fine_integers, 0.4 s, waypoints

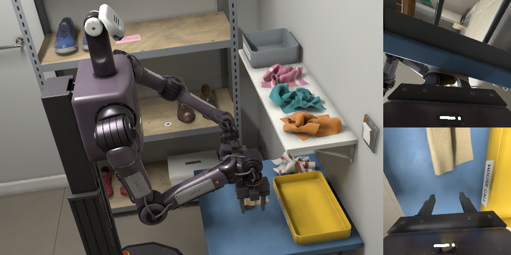R 483 -208 60, 1 0 -100, 100 -3 1, 60. L 484 68 24, -2 -100 0, 97 -2 -22, 41. Base. Camera 240 -1318 1207, 4 82 -57, 99 -12 -9
48315,-20803,6047,22454,21893,48,6001,48405,6825,2437,11093,13666,-13843,4091,0,0,0

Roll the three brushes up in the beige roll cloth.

48312,-20806,6043,22454,21891,47,6001,48186,6851,3337,9360,15646,-15812,3523,1,-7,3
